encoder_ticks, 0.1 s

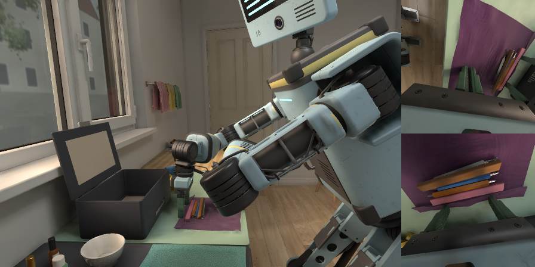R joints 85 9 -74 81 53 -93 66, 513 -1 15, 8 0 -100, -1 100 0, 90. L joints 85 14 -96 121 38 -100 15, 346 3 17, 34 0 -94, 94 0 34, 6. Torso joints 408. Base. Camera 332 792 389, 13 -98 -14, -99 -13 -5
3012,2145,1211,2972,2650,992,2798,90,3019,2209,954,3423,2482,915,2214,6,408,0,0,2048

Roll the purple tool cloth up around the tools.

3017,2142,1208,2957,2632,1008,2789,90,3018,2209,952,3419,2480,919,2213,8,408,0,0,2048
